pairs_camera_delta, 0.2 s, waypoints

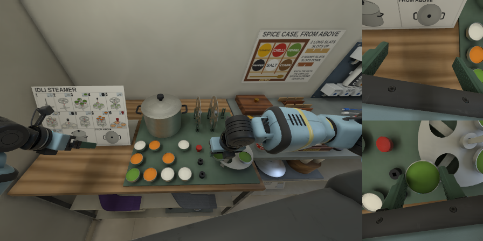R 158 137 540, -2 52 86, 100 -4 5, 54. L -390 85 495, 12 26 96, 97 16 -17, 110. Base. Head -12 45. Camera 572, 0 -71 -71

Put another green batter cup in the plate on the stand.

R: position x=+37 y=+2 z=+7 rotation rx=+0.0 ry=+2.1 rz=+1.7 grip=-10 | L: position x=+0 y=+0 z=+0 rotation rx=+0.0 ry=-0.1 rz=+0.0 | base forward=+0 left=+0 turn_left=+0.0
